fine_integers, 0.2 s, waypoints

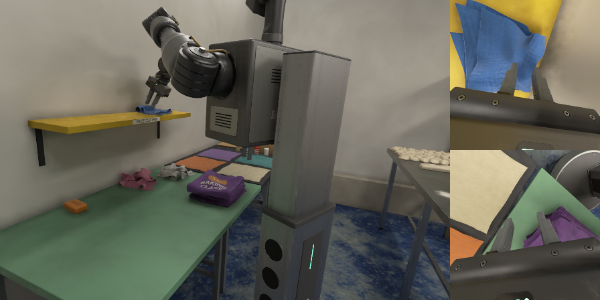R 383 -274 142, 0 0 -100, -97 26 0, 42. L 705 91 374, 44 23 -87, 78 38 50, 26. Base. Camera -507 642 467, 74 -64 -23, -64 -76 6
38306,-27403,14179,-19084,24931,-9,4155,70485,9085,37371,14781,23821,6439,2570,0,0,0

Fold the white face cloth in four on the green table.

38304,-27364,14242,-19184,24841,31,4155,65736,7242,42299,14928,24163,5929,2570,10,0,0
